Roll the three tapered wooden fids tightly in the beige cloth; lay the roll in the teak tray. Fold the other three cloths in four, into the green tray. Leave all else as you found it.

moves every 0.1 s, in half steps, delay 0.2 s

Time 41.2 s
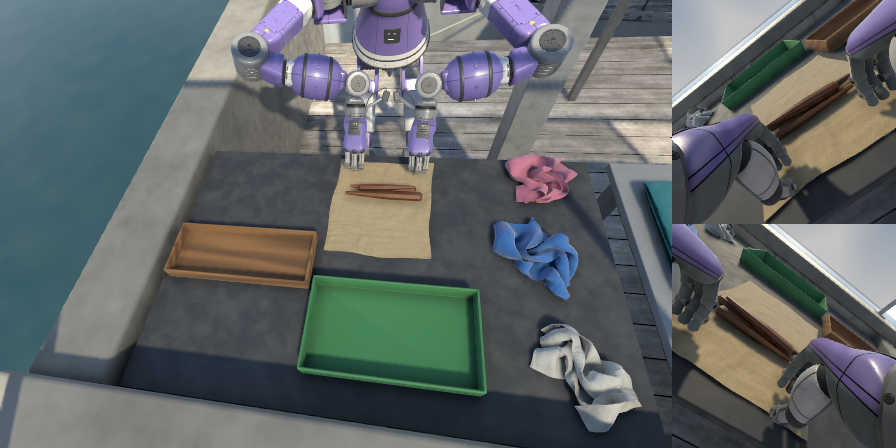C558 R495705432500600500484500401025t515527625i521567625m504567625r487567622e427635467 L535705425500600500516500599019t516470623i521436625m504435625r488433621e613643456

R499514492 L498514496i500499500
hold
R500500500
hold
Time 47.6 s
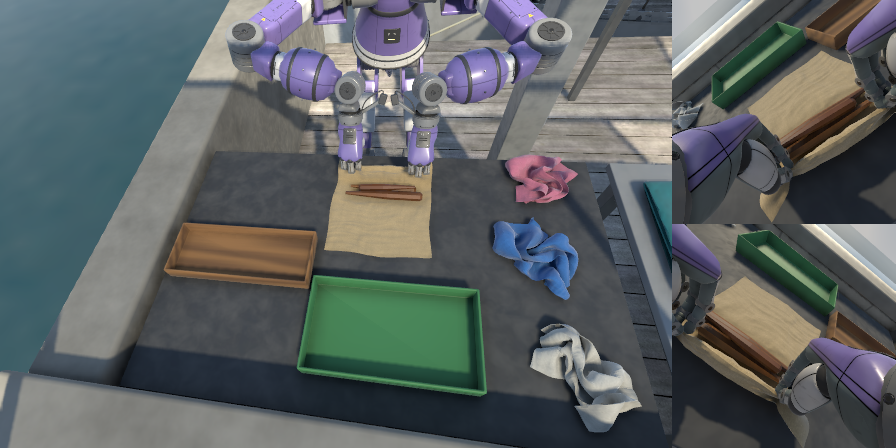C558 R493695420504597523484523404000t514550621i520555625m505555624r487552622e427627465 L533695414504597523515476596000t515455622i521443625m505446624r487448622e607636451

R494496470522500498500 L494496470522500498500
R496498470522500498500 L496498468522500498500
R496504470522500498500 L496504468522500496500
R494508468522500498500 L496508468520500495500
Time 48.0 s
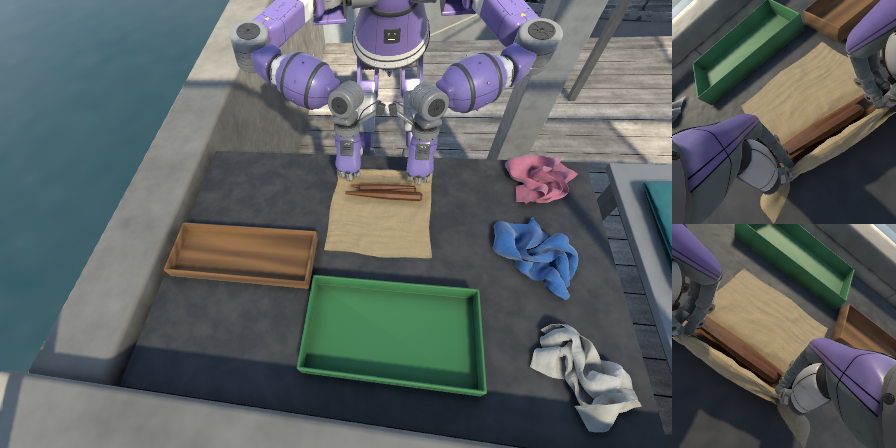C558 R492694414506592539485540409000t514550621i520555625m505555624r487552622e431626462 L532694408507592539514460591000t515455622i521443625m505446624r487448622e600634447

R494512470522500498500 L496512470520500497500
R496514470520500497500 L496516470522500498500
R496520472522500496500 L496520470522500496500
R496522474520500497500 L496522472520500495500
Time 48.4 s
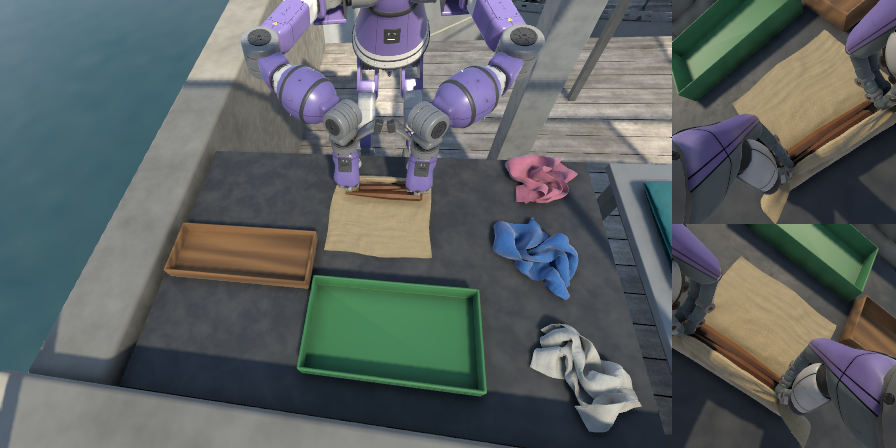C558 R491695408509584554487555418000t514550621i520555625m505555624r487552622e438628458 L531695402509584554513445583000t515454622i521443625m505446624r487448622e590634444

R495520480516500499500 L497518480516500497500
R499512486510500499500 L499514488510500499500
R500508494 L500508494
hold
